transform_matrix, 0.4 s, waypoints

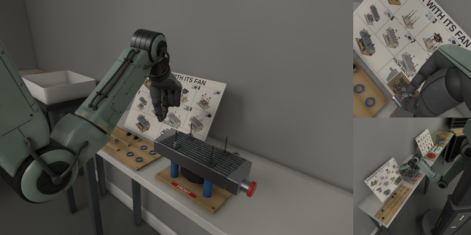R 302 447 164, 0 1 -100, 32 95 1, 0, tips 20 43 148, 22 69 150, 8 53 81, -14 50 72. Base. Camera 384 -228 445, -5 92 -39, 100 7 4
matrix: -0.948 0.318 -0.002 0.302 0.318 0.948 0.007 0.447 0.004 0.006 -1.000 0.164; gripper: 0.000; thumb: 0.020 0.043 0.148; index: 0.022 0.069 0.150; middle: 0.008 0.053 0.081; ring: -0.014 0.050 0.072
base: 0.000 0.000 0.000

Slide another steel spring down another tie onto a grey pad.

matrix: -0.945 0.327 -0.004 0.403 0.327 0.945 -0.002 0.400 0.003 -0.003 -1.000 0.198; thumb: 0.020 0.048 0.147; index: 0.022 0.064 0.149; middle: 0.008 0.052 0.080
